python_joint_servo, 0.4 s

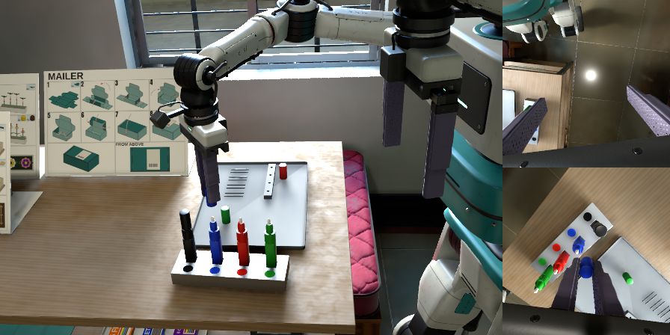R joints 100 21 -103 66 -78 86 25, 571 -140 972, 0 -1 -100, 32 -95 0, 20. L joints 153 48 -113 114 -43 99 -119, 310 208 1200, 0 0 -100, 0 100 0, 128. Torso joints 379. Base. Camera 599 831 1591, -10 -86 -51, -99 16 -7
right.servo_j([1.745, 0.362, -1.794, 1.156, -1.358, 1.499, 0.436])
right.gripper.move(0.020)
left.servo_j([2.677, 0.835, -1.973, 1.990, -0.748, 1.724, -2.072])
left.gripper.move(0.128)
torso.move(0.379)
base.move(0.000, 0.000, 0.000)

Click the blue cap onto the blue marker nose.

right.servo_j([1.731, 0.306, -1.790, 1.114, -1.360, 1.492, 0.451])
right.gripper.move(0.000)
